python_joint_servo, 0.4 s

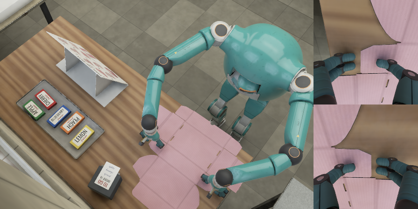R joints 102 45 -76 57 -86 81 -59, 649 -180 2, -1 8 -100, 4 -100 -8, 43, tips 0 -31 129, 12 29 130, -12 29 130. L joints 98 48 -69 64 -92 83 -52, 635 186 1, 0 -8 -100, 3 -100 8, 43, tips 0 31 129, 12 -29 130, -12 -29 130. Torso joints 397. Base. Camera 1028 188 1479, -34 -30 -89, -65 76 -1
right.servo_j([1.788, 0.793, -1.326, 0.988, -1.499, 1.410, -1.037])
right.gripper.move(0.043)
right.move_thumb(0.000, -0.031, 0.129)
right.move_index(0.012, 0.029, 0.130)
right.move_middle(-0.012, 0.029, 0.130)
left.servo_j([1.711, 0.843, -1.202, 1.117, -1.603, 1.451, -0.899])
left.gripper.move(0.043)
left.move_thumb(0.000, 0.031, 0.129)
left.move_index(0.012, -0.029, 0.130)
left.move_middle(-0.012, -0.029, 0.130)
torso.move(0.397)
base.move(0.000, 0.000, 0.000)

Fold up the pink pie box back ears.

right.servo_j([1.790, 0.773, -1.328, 0.976, -1.502, 1.408, -1.029])
right.gripper.move(0.044)
right.move_thumb(0.000, -0.031, 0.130)
right.move_index(0.012, 0.030, 0.131)
right.move_middle(-0.012, 0.030, 0.130)
left.servo_j([1.715, 0.822, -1.206, 1.106, -1.607, 1.449, -0.890])
left.gripper.move(0.044)
left.move_index(0.012, -0.030, 0.130)
left.move_middle(-0.012, -0.030, 0.130)
